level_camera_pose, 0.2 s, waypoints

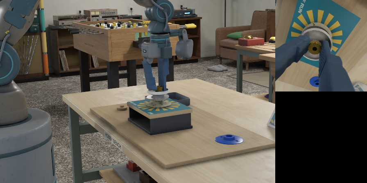R 66 320 1475, 0 100 -1, 84 0 54, 25. Camera 460, -1 22 98, 100 4 0
R516580619500600499584500554025

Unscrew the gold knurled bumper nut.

R515580620499600499547501588000
